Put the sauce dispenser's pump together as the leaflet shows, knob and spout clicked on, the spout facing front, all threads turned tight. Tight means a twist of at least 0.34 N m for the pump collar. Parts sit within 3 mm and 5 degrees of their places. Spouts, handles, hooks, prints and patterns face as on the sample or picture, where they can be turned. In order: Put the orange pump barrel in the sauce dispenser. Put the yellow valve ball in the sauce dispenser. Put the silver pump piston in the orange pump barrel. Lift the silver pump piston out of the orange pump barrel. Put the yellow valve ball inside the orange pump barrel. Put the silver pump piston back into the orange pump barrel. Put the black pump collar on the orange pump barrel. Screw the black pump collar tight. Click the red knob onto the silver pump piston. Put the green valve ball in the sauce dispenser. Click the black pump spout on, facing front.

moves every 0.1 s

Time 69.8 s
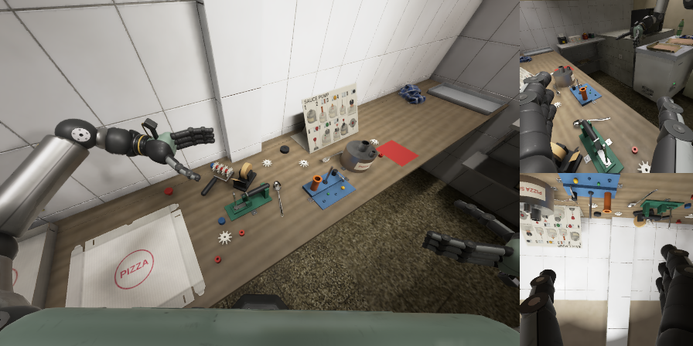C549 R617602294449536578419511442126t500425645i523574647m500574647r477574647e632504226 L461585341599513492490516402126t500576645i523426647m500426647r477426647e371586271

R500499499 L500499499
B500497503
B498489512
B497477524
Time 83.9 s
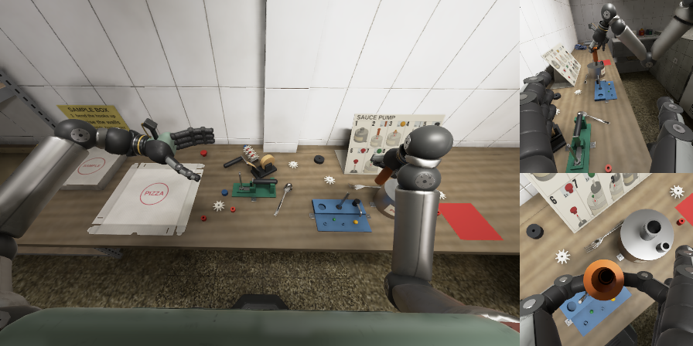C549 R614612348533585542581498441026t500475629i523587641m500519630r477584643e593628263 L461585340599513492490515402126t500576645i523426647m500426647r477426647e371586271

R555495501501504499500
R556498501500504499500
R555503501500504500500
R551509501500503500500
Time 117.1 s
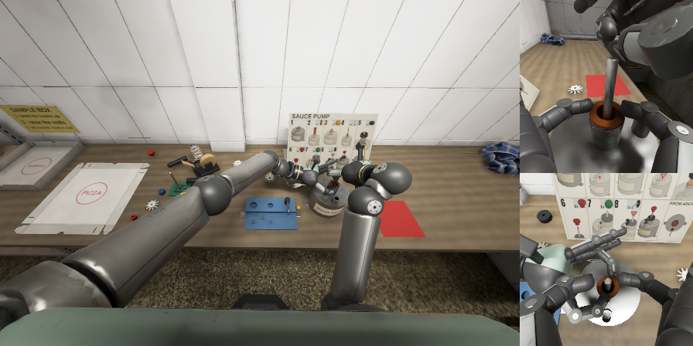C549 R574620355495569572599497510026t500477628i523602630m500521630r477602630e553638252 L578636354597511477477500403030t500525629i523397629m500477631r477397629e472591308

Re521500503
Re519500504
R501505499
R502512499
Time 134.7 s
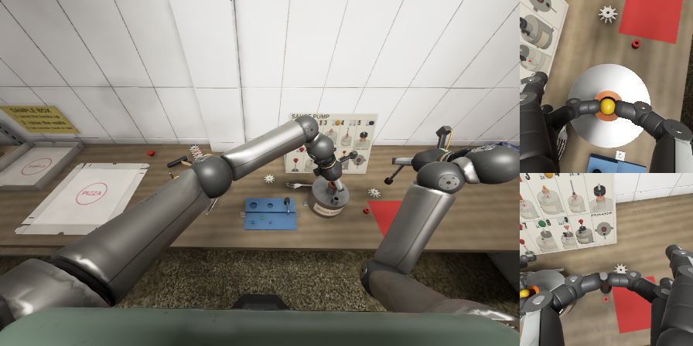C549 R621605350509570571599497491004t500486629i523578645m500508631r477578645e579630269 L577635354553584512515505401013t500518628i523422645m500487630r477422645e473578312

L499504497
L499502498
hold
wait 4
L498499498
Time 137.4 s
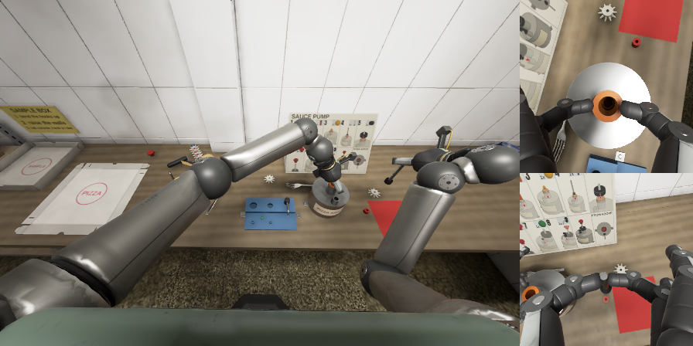C549 R621605350509570571599497491004t500486629i523578645m500508631r477578645e579630269 L577636354554584512515505401029t500525628i523398630m500478631r477398629e472579312

L499497498
hold
L499497499
hold
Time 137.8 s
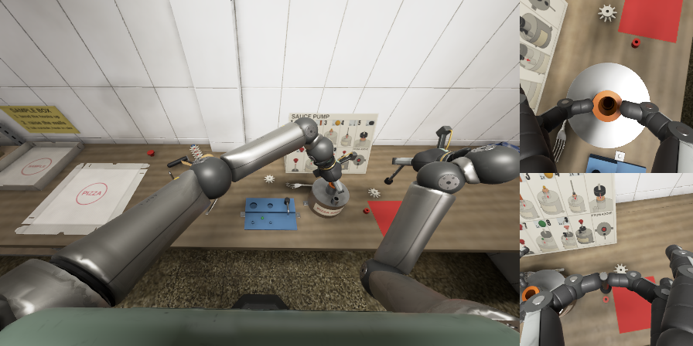C549 R621605350509570571599497491004t500486629i523578645m500508631r477578645e579630269 L577635354553584512515505401029t500525628i523399630m500478631r477397629e472579312

hold
hold
L497492498
L495484498
L486481497500499499500
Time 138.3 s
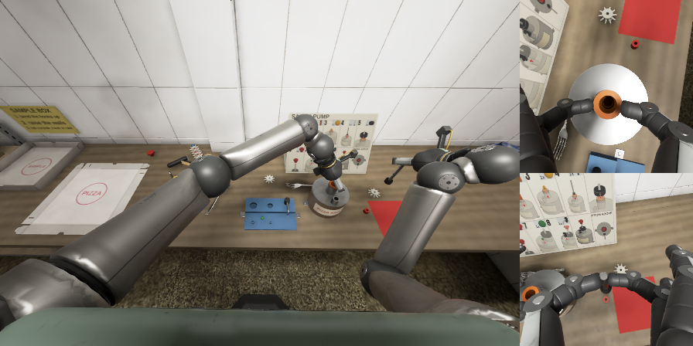C549 R621605350509570571600497491004t500486629i523578645m500508631r477578645e579630269 L576632354554584512515505401029t500525629i523399630m500478631r477397629e471578313

R497498499 L474482495500499498500e471504508
R489499499 L461482494500500497500e458508509
R479499500 L453479493500500496500e452510507
R470500501 L449479492500500495500
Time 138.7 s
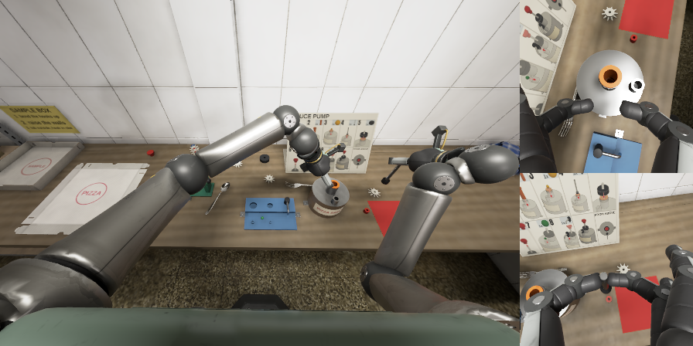C549 R616605351509570571600497491004t500486629i523578645m500508631r477578645e580631267 L562624352557581513516505401029t500525629i523399630m500478631r477397629e454581316

R462500502 L448481491500500495500
R455501503 L448482492499500496500e445500499
R450501503 L449483492499500496500e444495497
R450501503 L448483492500500495500e443494493
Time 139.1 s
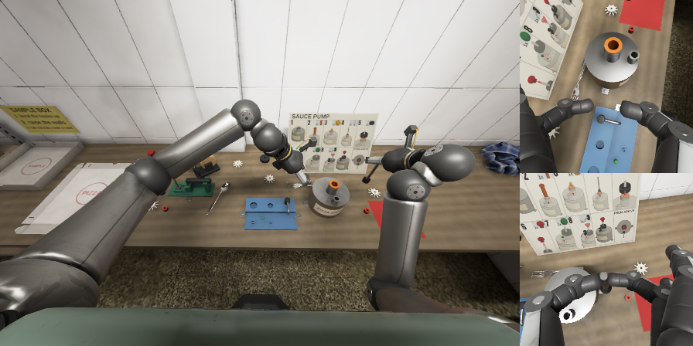C549 R598606352510570571599496490004t500486629i523578645m500508631r477578645e583633259 L540616349562577514517504402029t500525629i523399630m500478631r477397629e430583315

R455501503 L448484492499499495500e442494488
R463500502 L448483492499499495500e445496483
R471500502 L448484492500500495500e449500478
R478503501t500514491m500478483 L448484492500500495500e450501474
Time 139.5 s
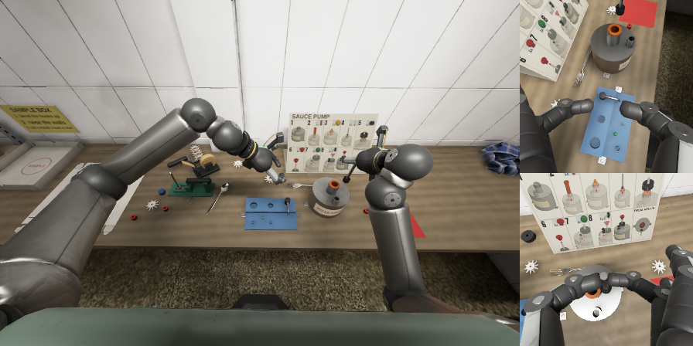C549 R584607353510570571599496490004t500486629i523578645m500508631r477578645e591631256 L520610346567573515519503402029t500525629i523399630m500478631r477397629e406582308

R482506499 L448484492500500495500e453499472
R485506498 L449484492500500495500e455497469
R488505499501499500500 L448484492500500495500e455494465
R492503499 L448485492500500495500
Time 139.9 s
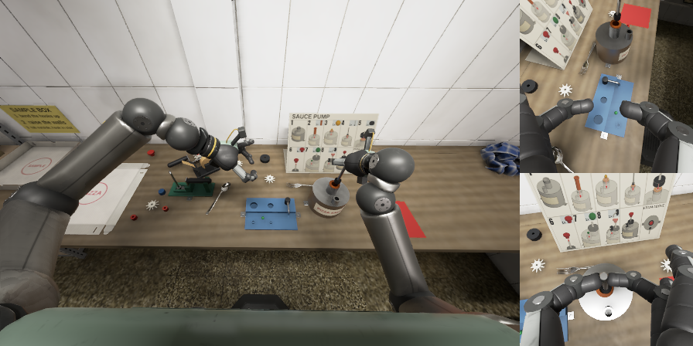C549 R576610354510570571599496490004t500486629i523578645m500508630r477578645e594630255 L495602343573567516519502402029t500525629i523399630m500478631r477397629e385581294

L448485492499499495500
R500499499 L449485492499499495500
L450485492500500495500
L452486493500500496500e475487462
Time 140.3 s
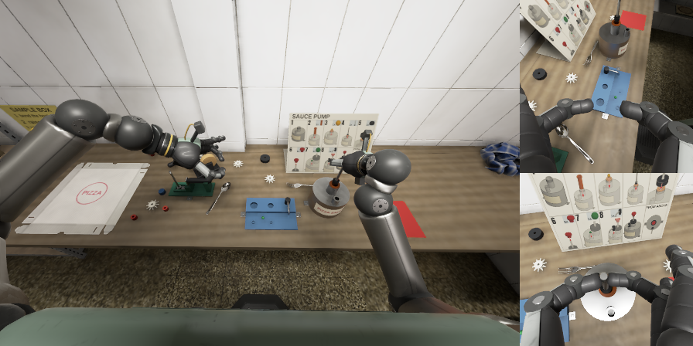C549 R575610354509570571599496491004t500486629i523578645m500508630r477578645e594631255 L472595340577561516520500402029t500525629i523399630m500478631r477397629e369575276

L455486493500500497500
L466490494500500498500
L477492496500500498500
L489496498
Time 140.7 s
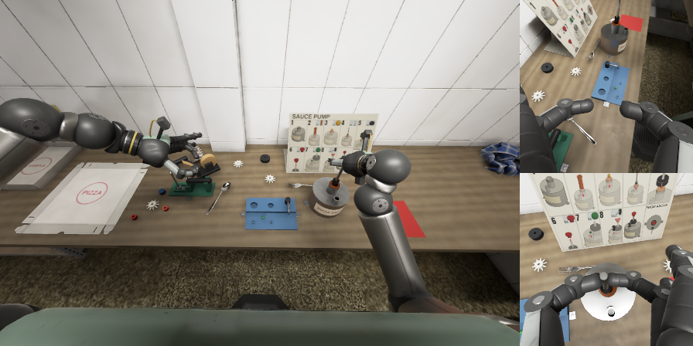C549 R575610354509570571599496491004t500486629i523578645m500508630r477578645e594631255 L457591338580558517521500402029t500525629i523399630m500478631r477397629e362569263

L497499499
hold
L501499499
hold
